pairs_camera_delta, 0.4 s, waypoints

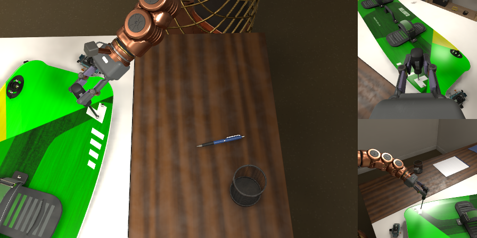R -237 -62 1008, -72 65 24, -59 -75 30, 26. Camera 1082, -1 -46 -89

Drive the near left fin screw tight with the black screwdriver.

position x=+2 y=-2 z=-4 rotation rx=+0.5 ry=+3.8 rz=+10.8 grip=-25
